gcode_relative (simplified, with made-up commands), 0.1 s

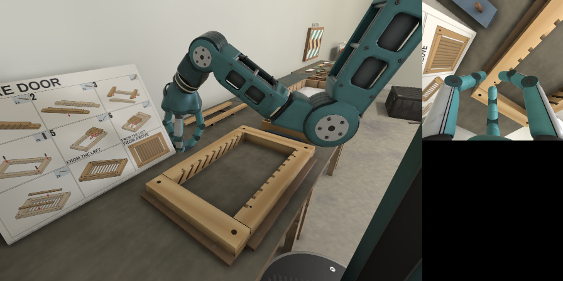R 493 -66 90, 8 0 -100, -91 42 -7, 28, tips 0 -23 153, 19 11 153, -19 11 153. Base. Camera 337 394 357, 15 -86 -48, -99 -16 -2

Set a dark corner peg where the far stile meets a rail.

G91 G1 X7.3 Y-21.8 Z-3.2 A0.0 B-0.8 C-3.1 S18.6
M100 (thumb) 0.0 -5.7 3.0
M100 (index) 8.8 4.3 4.6
M100 (middle) -5.8 3.9 3.8
